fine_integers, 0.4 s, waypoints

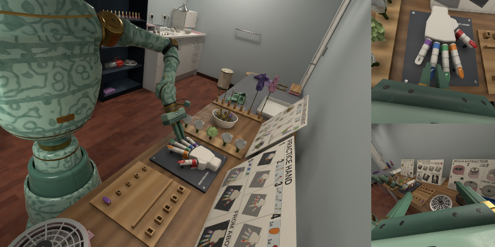R 370 -356 361, 69 70 -20, 72 -70 5, 110. L 431 343 61, 59 -2 -80, -5 -100 -1, 13. Base. Camera 802 -255 572, -44 73 -53, 78 60 18
36960,-35613,36130,-19438,-8690,-16273,11000,43092,34338,6097,29812,-768,9804,1284,0,0,0

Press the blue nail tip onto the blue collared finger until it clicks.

36940,-35599,36124,-19432,-8686,-16274,11000,43121,34320,5956,29823,-713,9785,2784,35,1,-7
